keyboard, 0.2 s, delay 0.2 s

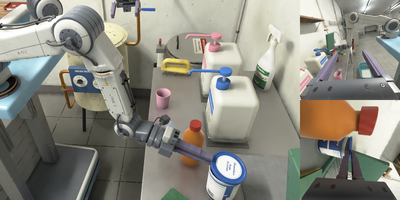R 160 607 464, 92 23 -32, 22 -97 -8, 8. L -97 416 996, 1 7 -100, -100 7 -1, 80. Camera 744, 0 65 76, 100 0 0

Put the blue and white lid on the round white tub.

R> a1 f4 w1 k1 l2 x3
